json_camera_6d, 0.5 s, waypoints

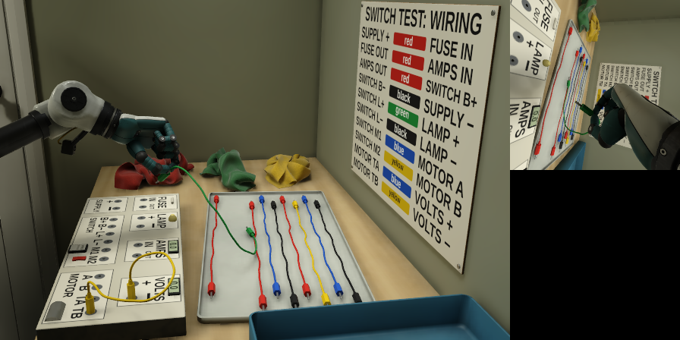R -156 3 1018, 66 74 -15, 51 -30 81, 0, tips 17 38 106, 19 52 108, 6 45 62, -11 43 56, -22 42 50. Base. Camera 503, 0 -95 -31
{"arm": {"position": [-0.156, 0.003, 1.018], "rotation": [-0.551, 0.610, 0.570, 0.509, -0.295, 0.809], "gripper": 0.000, "thumb": [0.017, 0.038, 0.106], "index": [0.019, 0.052, 0.108], "middle": [0.006, 0.045, 0.062], "ring": [-0.011, 0.043, 0.056], "little": [-0.022, 0.042, 0.050]}, "base": [0.000, 0.000, 0.000]}

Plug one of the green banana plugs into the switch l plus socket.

{"arm": {"position": [-0.239, 0.057, 1.046], "rotation": [-0.528, 0.681, 0.508, 0.454, -0.280, 0.846], "gripper": 0.000, "thumb": [0.019, 0.049, 0.101], "index": [0.021, 0.041, 0.101], "middle": [0.006, 0.045, 0.062], "ring": [-0.011, 0.043, 0.055], "little": [-0.022, 0.042, 0.050]}, "base": [0.000, 0.000, 0.000]}
